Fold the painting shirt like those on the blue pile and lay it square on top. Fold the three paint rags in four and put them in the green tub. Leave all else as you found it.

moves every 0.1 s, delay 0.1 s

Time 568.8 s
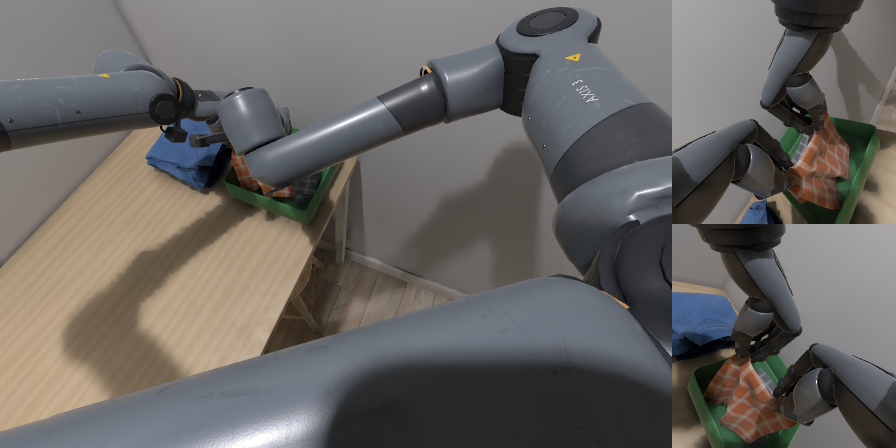C563 R469624350501600502497499600000t516538624i524552625m506551624r487548621e560558328 L450624359501600502425502433000t516462624i524446625m506447627r487452621e391540273

R492489480498500501500 L492487480498500501500
R491489480498500500500 L491487480498500501500
R491489480498500500500 L491489479497500501500
R491491480498499501500e492496501 L491491479
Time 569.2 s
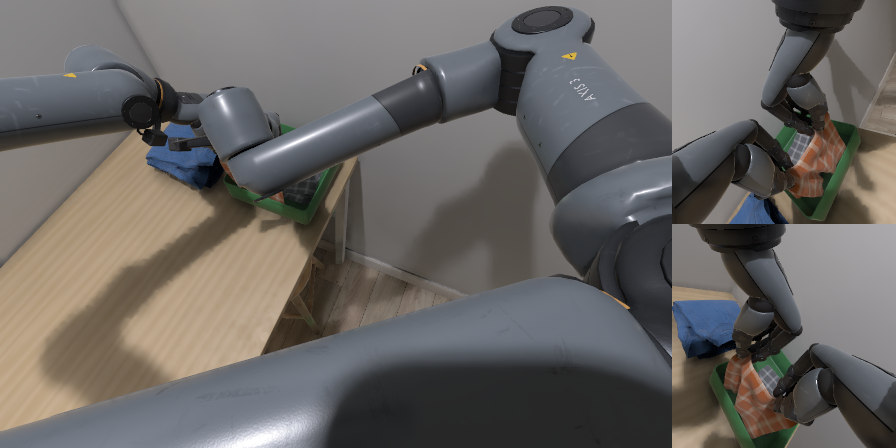C563 R465619341499600498497502600000t516538624i524552625m506551624r487548621e556558328 L446619350499600498426498433000t516462624i524446625m506447627r487452621e385535264

R491495479498499501500 L491494479497500501500
R491498479498500501500 L491497478
R491501477497500501500 L491499477498501501500e493492482
R490502475 L490502475497501501500
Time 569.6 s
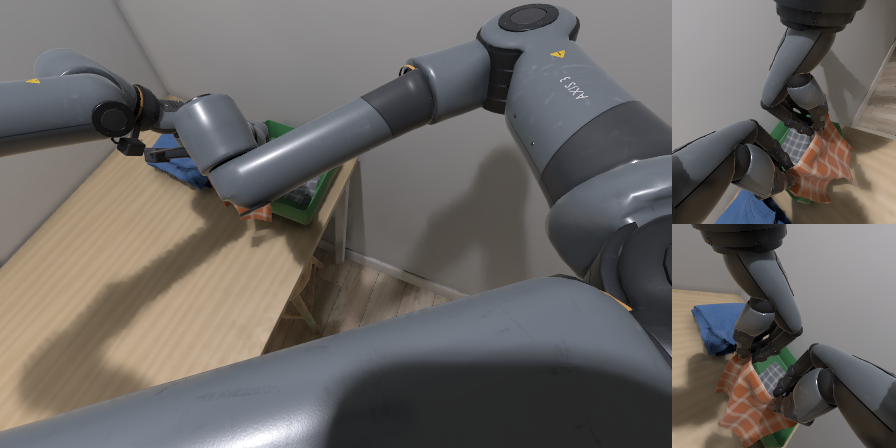C563 R462617333498600495497505600000t516538624i524552625m506551624r487548621e553558328 L443617342498600495426495433000t516462624i524446625m506447627r487452621e383533258

R490504476498500500500 L490504475497500501500
R490506478498500500500 L490506477497500501500
R492507483498500501500 L492506482
R496508489498500501500 L496508488498500501500
